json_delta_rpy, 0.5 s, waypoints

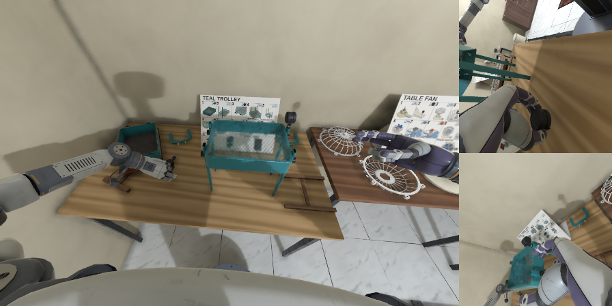R 425 -330 400, 0 100 0, 94 0 -34, 79, tips 15 0 124, 24 93 125, 6 94 126, -10 40 66, -22 39 60. L 498 328 64, 44 -16 -88, 34 94 0, 35, tips 14 -21 124, 24 -70 126, 6 -72 125, -10 -42 56, -22 -42 51. Base. Head 5 49. Camera 128 6 678, 65 5 -76, 8 -100 0

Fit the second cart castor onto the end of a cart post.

{"right": {"position": {"x": -0.3, "y": -0.1, "z": 0.0}, "thumb": {"thumb_x": 0.1, "thumb_y": -0.8, "thumb_z": 0.0}, "index": {"index_x": -0.1, "index_y": 0.2, "index_z": -0.1}, "middle": {"middle_x": 0.0, "middle_y": 0.5, "middle_z": -0.1}, "ring": {"ring_x": 0.0, "ring_y": 0.0, "ring_z": 0.1}, "little": {"little_x": 0.1, "little_y": 0.4, "little_z": -0.1}}, "left": {"position": {"x": -2.9, "y": -8.7, "z": 39.7}, "rotation": {"roll": -1.1, "pitch": 2.6, "yaw": 3.1}, "grip": 0.20, "thumb": {"thumb_x": 5.0, "thumb_y": -37.6, "thumb_z": -13.5}, "index": {"index_x": -2.4, "index_y": 20.6, "index_z": -6.5}, "middle": {"middle_x": -1.1, "middle_y": 17.6, "middle_z": -6.5}, "ring": {"ring_x": -0.1, "ring_y": -0.6, "ring_z": -0.1}, "little": {"little_x": 0.5, "little_y": 0.4, "little_z": 0.3}}, "base": {"forward": 0.0, "left": 0.1, "turn_left": 0.0}, "head": {"pan": 0.1, "tilt": 0.0}}
